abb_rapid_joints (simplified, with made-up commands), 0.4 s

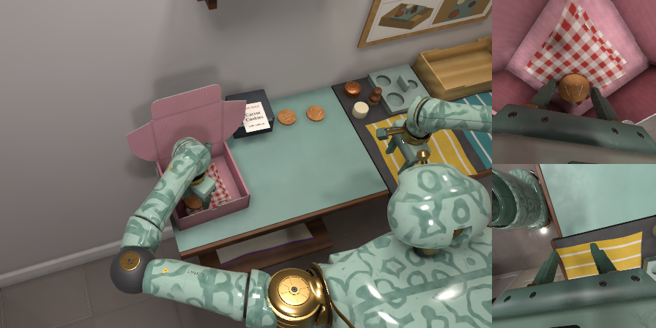R joints 109 47 -86 123 135 -115 20, 439 -178 103, 0 1 -100, 100 7 0, 60. L joints 94 69 -84 108 119 -106 22, 488 365 23, 0 0 -100, -77 -64 0, 67. Torso joints 208. Base. Camera -79 427 1145, 49 -17 -86, -24 -97 5
T_ROB_R: MoveAbsJ [108.5,47.4,-85.6,123.0,134.7,-115.3,20.1], v10, fine, tool0;
T_ROB_R: g_MoveTo 60.2;
T_ROB_L: MoveAbsJ [94.4,69.2,-84.1,108.1,119.3,-106.4,22.5], v10, fine, tool0;
T_ROB_L: g_MoveTo 66.9;
Set_torso [208.4];
Set_base [0.0,0.0,0.0];

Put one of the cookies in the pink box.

T_ROB_L: MoveAbsJ [98.1,69.4,-83.4,108.5,124.3,-111.3,25.0], v80, fine, tool0;
Set_base [0.1,0.1,0.0];
